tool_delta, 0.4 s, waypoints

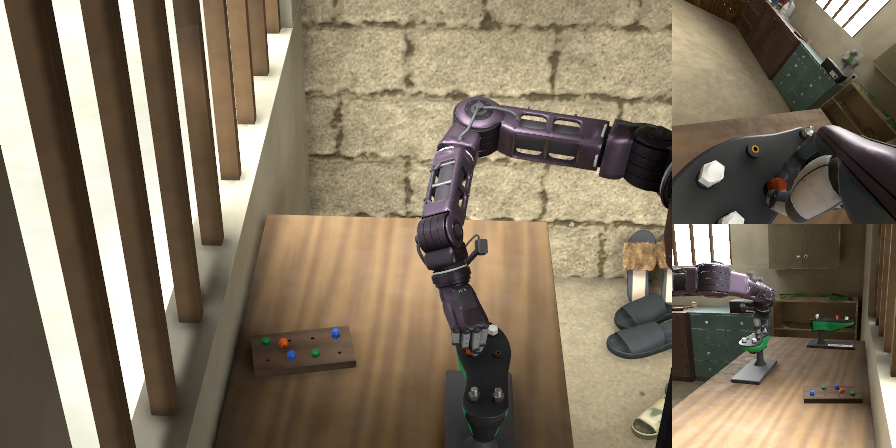R 196 1284 1403, 1 100 0, 40 -1 -92, 3, tips 13 28 104, 13 50 105, 5 37 60, -8 34 53, -18 33 48. Base. Camera 1451, -1 59 81, 100 3 0

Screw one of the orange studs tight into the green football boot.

R501500500500500567497t503528487i506471484m500500496r500500497l501500497 B500500500
